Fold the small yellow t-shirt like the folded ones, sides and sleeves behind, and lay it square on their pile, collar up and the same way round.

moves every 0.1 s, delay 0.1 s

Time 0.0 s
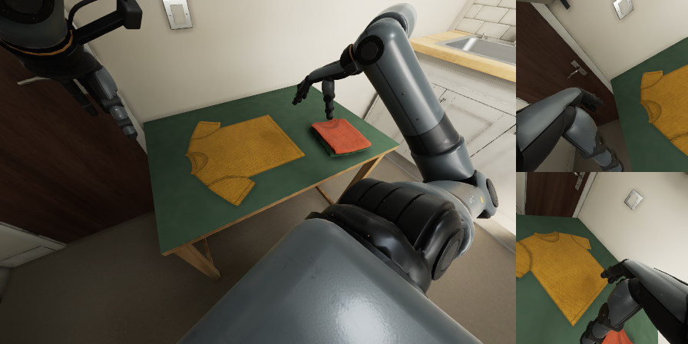C552 R540573371500600500432500573096t517487622i529606624m506607625r482607621e602579299 L434550322500600500568500427096t517513622i529394623m506393625r482393621e396518234 E458551

hold
E490496
E466485
E432469
E401455
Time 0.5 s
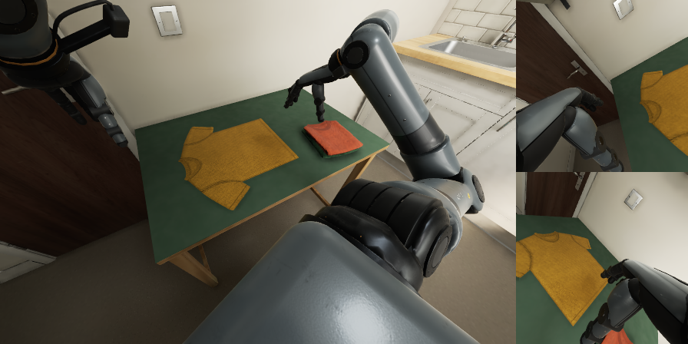C550 R529574373500600500426500568096t517487622i529606624m506607625r482607621e597580306 L428550317500600500574500432096t517513622i529394623m506393625r482393621e396518226 E454549

E381447
E379446
E394452
E425466
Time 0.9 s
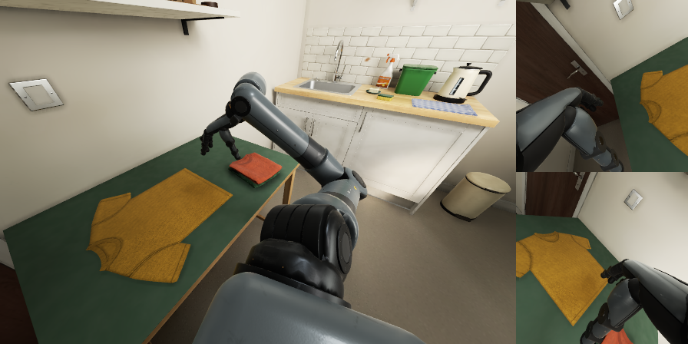C538 R460578368500600500403500525096t517487622i529606624m506607625r482607621e551584341 L396555271500600500597500475096t517513622i529394623m506393625r482393621e411523176 E426537

hold
hold
hold
hold
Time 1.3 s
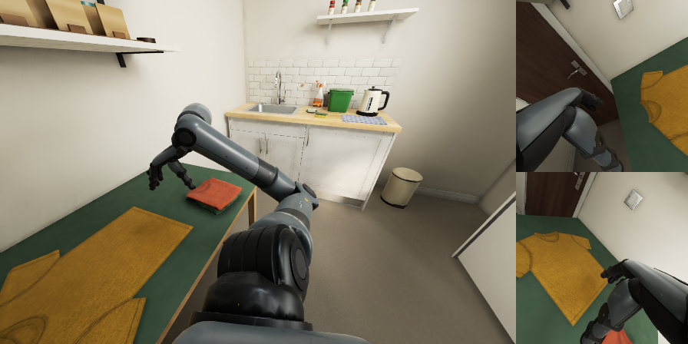C532 R433580357500600500400500506096t517487622i529606624m506607625r482607621e528586348 L390556249500600500600500494096t517513622i529394623m506393625r482393621e424524159 E414532

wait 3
B500500499
B500500494
B500500487
B500500479
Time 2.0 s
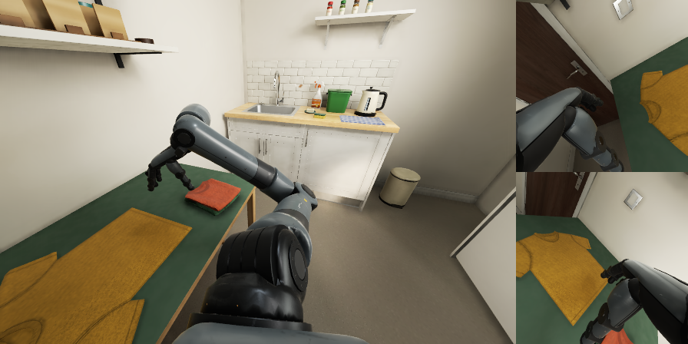C532 R433580357500600500400500506096t517487622i529606624m506607625r482607621e528586348 L390556249500600500600500494096t517513622i529394623m506393625r482393621e424524159 E414532

R501500501 B500500472
B500500466
L501500501 B500500460
R501500500 B500500454
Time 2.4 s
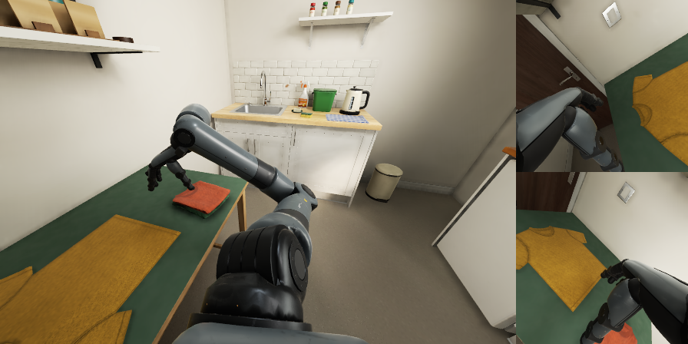C532 R433580357500600500400500506096t517487622i529606623m506607625r482607621e528586348 L390557249500600500600500494096t517513622i529394623m506393625r482393621e424524159 E414532

B500500449
B500500444
B500500439
B500500434
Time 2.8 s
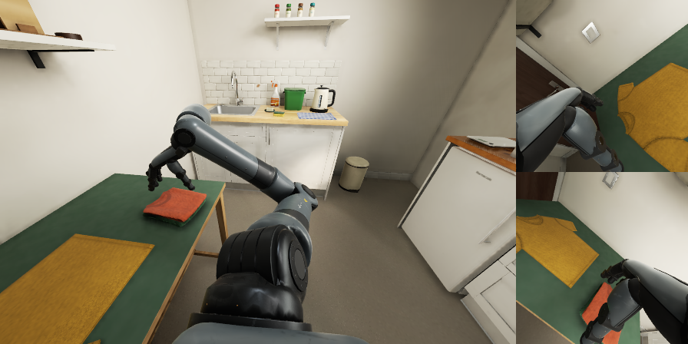C532 R434580357500600500400500506096t517487622i529606623m506607625r482607621e528586348 L391557249500600500600500494096t517513622i529394623m506393625r482393621e424524159 E414532

R501500501 L500499501 B500500430
B500500427
B500500423
B500500419
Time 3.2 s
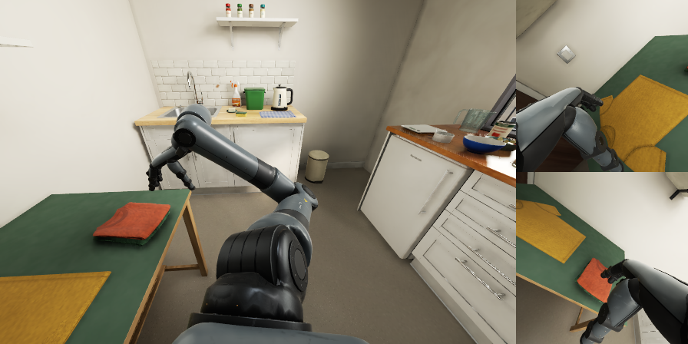C532 R434580357500600500400500506096t517487622i529606623m506607625r482607621e528586348 L390556249500600500600500494096t517513622i529394623m506393625r482393621e424524159 E414532

B500500417
B500500416
B500500415
B500500414
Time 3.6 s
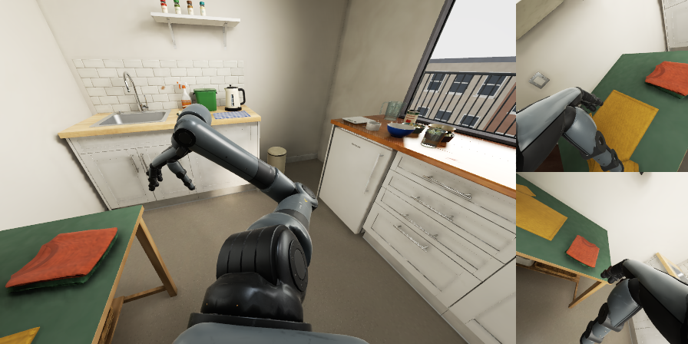C532 R434580357500600500400500506096t517487622i529606623m506607625r482607621e528586348 L390556249500600500600500494096t517513622i529394623m506393625r482393621e424524159 E414532

B500500414
B500500415
B500500416
B500500418
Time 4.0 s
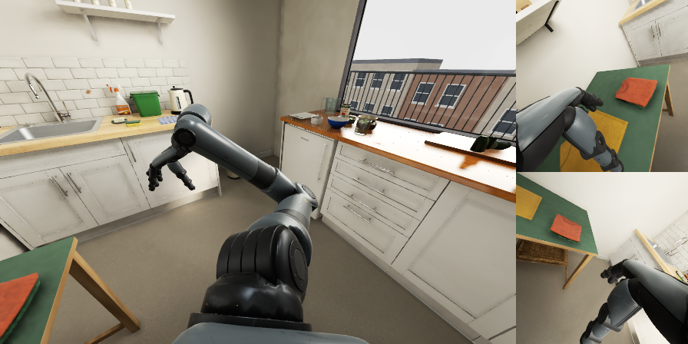C532 R434580357500600500400500506096t517487622i529606623m506607625r482607621e528586348 L390556249500600500600500494096t517513622i529394623m506393625r482393621e424524159 E414532

B500500420
B500500423
B500500426
B500500429
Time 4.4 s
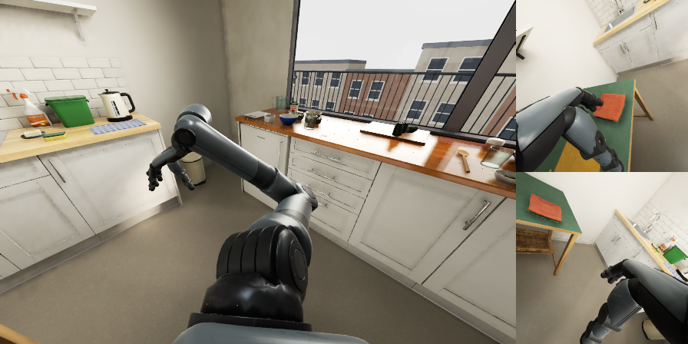C532 R434580357500600500400500506096t517487622i529606623m506607625r482607621e528586348 L390556249500600500600500494096t517513622i529394623m506393625r482393621e424524159 E414532

B500500433
B500500439
R500499499 L500500499 B500500444
B500500449
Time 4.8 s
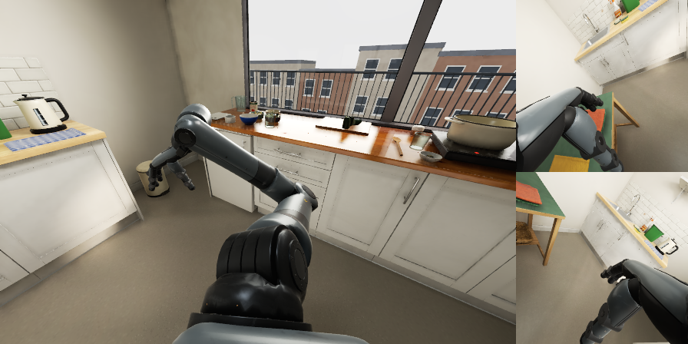C532 R434580357500600500400500506096t517487622i529606623m506607625r482607621e531586347 L390556249500600500600500494096t517513622i529394623m506393625r482393621e423524161 E414532

B500500455
R499500499 B500500461
L500500499 B500500467
B500500473
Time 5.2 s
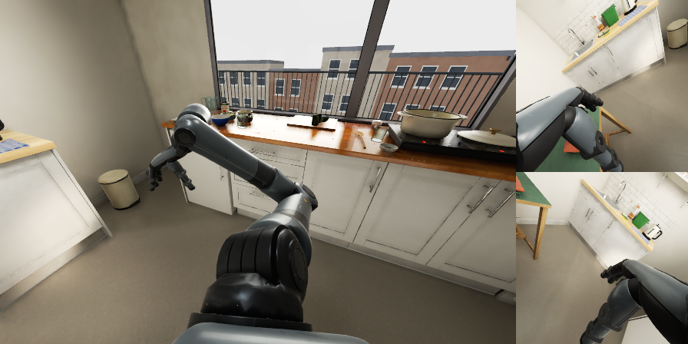C532 R434580357500600500400500506096t517487622i529606623m506607625r482607621e528586348 L390556249500600500600500494096t517513622i529394623m506393625r482393621e424524159 E414532

B500500480
L500500499 B500500487
R499500499 B500500493
B503500498
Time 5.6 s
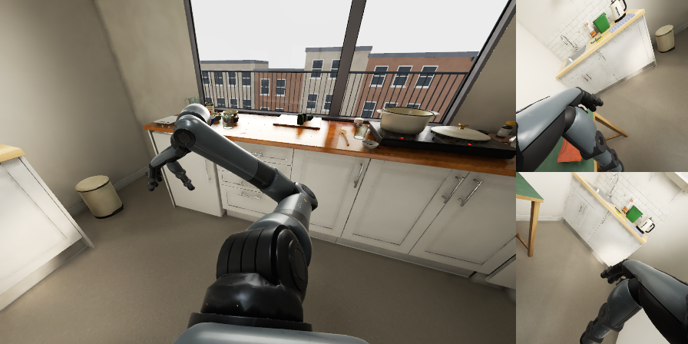C532 R433580357500600500400500506096t517487622i529606623m506607625r482607621e528586348 L390556249500600500600500494096t517513622i529394623m506393625r482393621e424524159 E414532

L500500499 B512500501
B524500501
B536500501
B546500501
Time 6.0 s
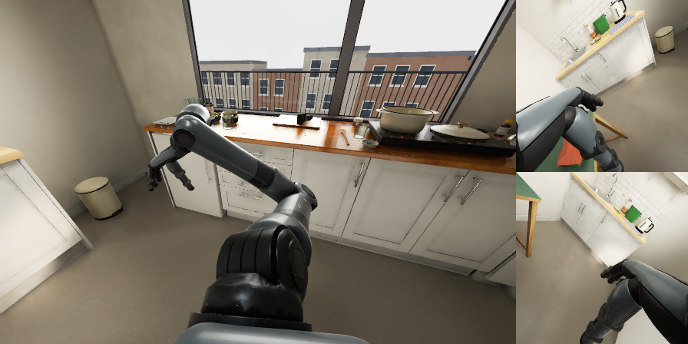C532 R433580357499600500400499506096t517487622i529606623m506607625r482607621e526586348 L390556249499600500600501494096t517513622i529394623m506393625r482393621e423524159 E414532

B554500502
B560500502
B563500501
B565500501
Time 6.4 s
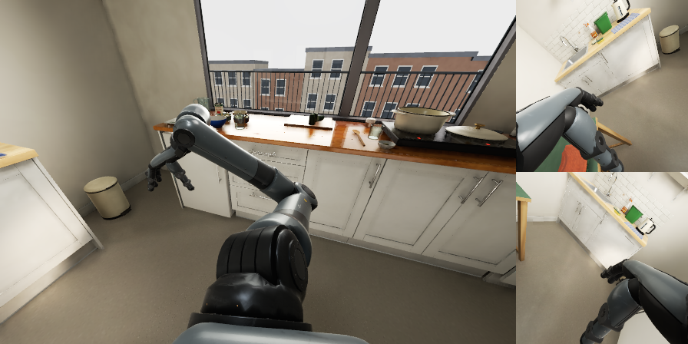C532 R433580357500600500400500506096t517487622i529606623m506607625r482607621e528586348 L390556249500600500600500494096t517513622i529394623m506393625r482393621e424524159 E414532

B564500501
B560500501
B554500501
B546500501
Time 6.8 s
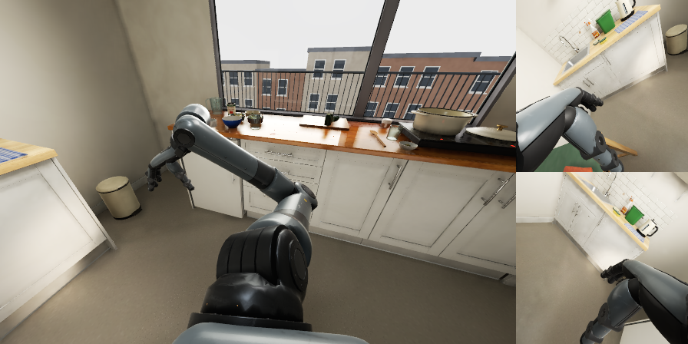C532 R433580357500600500400500506096t517487622i529606623m506607625r482607621e529586348 L391557249500600500600500494096t517513622i529394623m506393625r482393621e425524159 E414532

B536500500
B526500500
B514500500
B504500502
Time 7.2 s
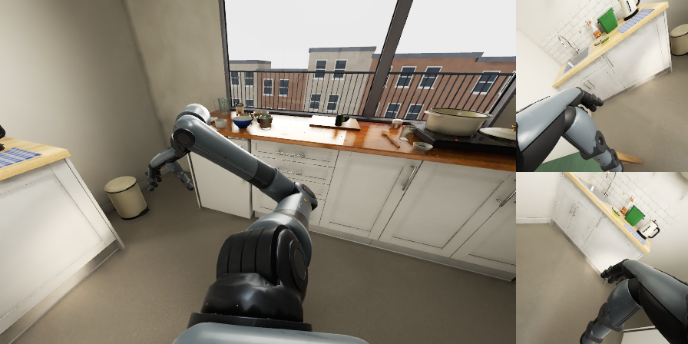C532 R433580357500600500400500506096t517487622i529606623m506607625r482607621e529586348 L391557249500600500600500494096t517513622i529394623m506393625r482393621e425524159 E414532

B499500506
B499500513
B500500522
L497501499 B500500530
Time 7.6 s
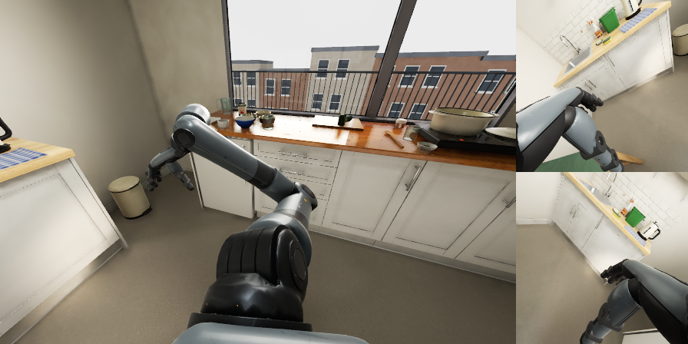C532 R433580357500600500400500506096t517487622i529606623m506607625r482607621e526586348 L390556249500600500600500494096t517513622i529394623m506393625r482393621e424524158 E414532

R498500499 B500500537
B500500542
B500500548
L500500499 B500500553
